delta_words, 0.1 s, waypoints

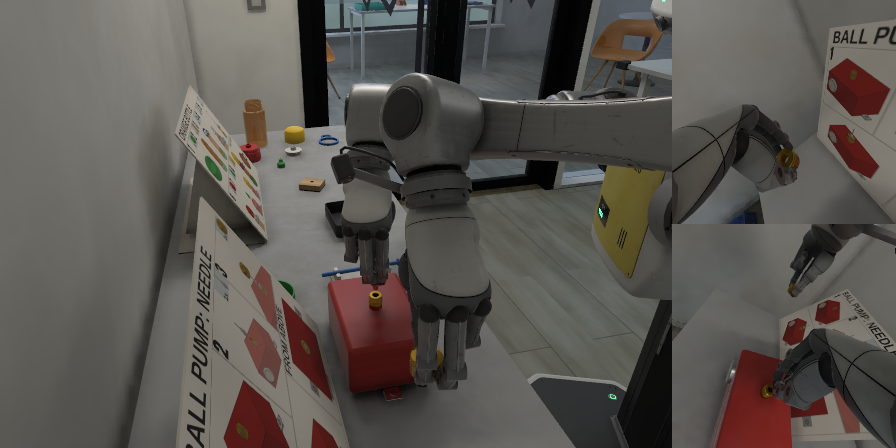R 46 398 574, 0 100 0, -17 0 -98, 2, tips 17 39 134, 26 58 135, 7 57 135, -11 47 61. L 79 342 346, 0 100 0, -9 0 100, 24, tips 15 -29 134, 26 -69 136, 7 -69 135, -11 -46 60. Base. Camera 546, -1 48 88, 100 3 0

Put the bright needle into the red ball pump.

R right 1 down 11 close 2t498508498i498496499m500497499r500500500 L up 1 away 1 tipaway 0 close 14t503486497i499508498m500504499r500501501 B500500500
